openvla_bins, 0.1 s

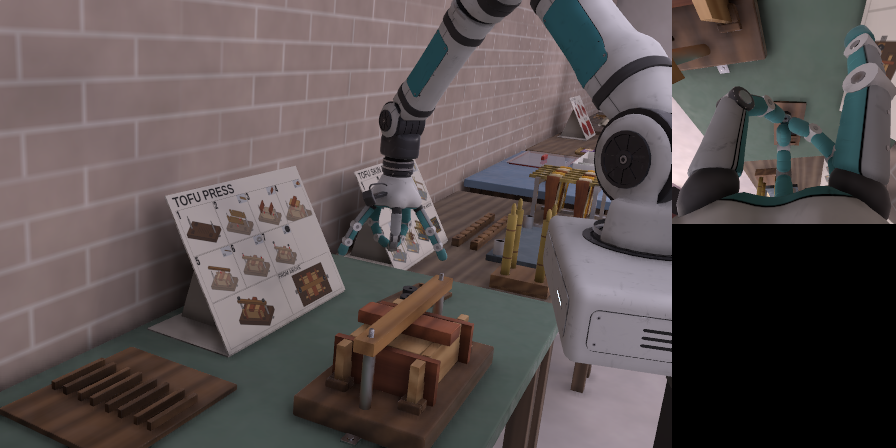R 106 48 1387, -7 96 27, -2 -27 96, 10, tips 0 -12 133, 94 -30 143, 8 11 133, -8 10 133, -98 -31 141. Base. Camera 563, 7 -96 -26

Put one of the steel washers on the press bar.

125 126 106 128 128 128 0 128 128 128 128 128 128 128 128 128 128 128 128 128 128 128 128 128 128
